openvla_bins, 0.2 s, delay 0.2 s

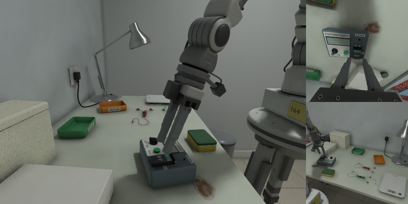R 27 91 372, -34 92 19, 24 28 -93, 36. Camera 1019, 2 -96 -28

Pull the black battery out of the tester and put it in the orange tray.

128 138 131 128 128 128 114
